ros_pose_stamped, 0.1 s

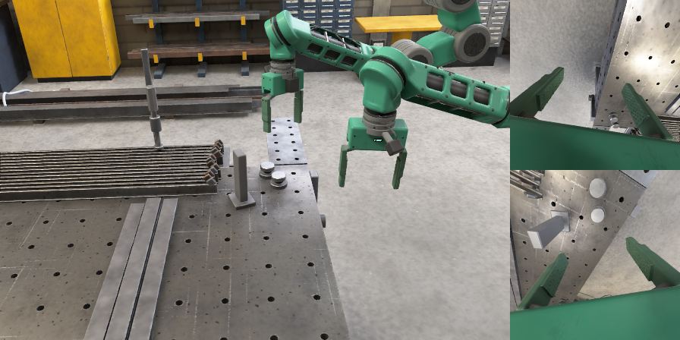R 434 -383 1093, 7 9 -99, -99 -9 -8, 104. L 474 -33 1093, 1 -5 -100, 78 -62 4, 104. Base. Camera 1164 546 1636, -49 -71 -50, -82 58 -3
right_pose: {position: {x: 0.4341, y: -0.3829, z: 1.0930}, orientation: {x: -0.740, y: 0.671, z: 0.004, w: 0.055}}
right_gripper: {position: 0.1040}
left_pose: {position: {x: 0.4737, y: -0.0334, z: 1.0930}, orientation: {x: 0.901, y: 0.433, z: -0.008, w: 0.023}}
left_gripper: {position: 0.1040}
base: {forward: 0.0000, left: 0.0000, turn_left: 0.000}

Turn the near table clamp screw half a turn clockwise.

right_pose: {position: {x: 0.4347, y: -0.3828, z: 1.0934}, orientation: {x: -0.740, y: 0.671, z: 0.003, w: 0.056}}
left_pose: {position: {x: 0.4744, y: -0.0332, z: 1.0933}, orientation: {x: 0.901, y: 0.433, z: -0.007, w: 0.022}}
base: {forward: -0.0013, left: -0.0242, turn_left: 0.124}
